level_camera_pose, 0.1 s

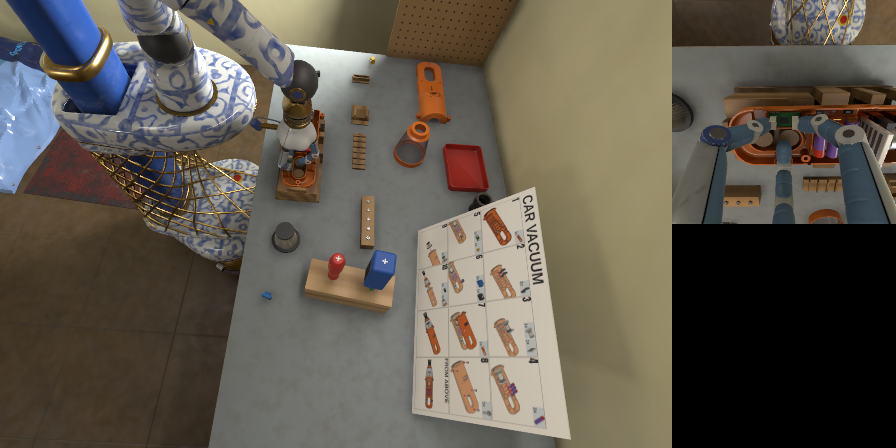R -43 727 529, -5 100 0, 55 2 83, 28, tips 0 -25 146, 23 12 146, -14 8 144. Base. Camera 1582, 8 90 44, 100 -8 0
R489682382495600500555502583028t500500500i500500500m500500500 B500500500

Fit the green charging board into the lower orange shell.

R489682382504600500555497583013t500507498i494494498
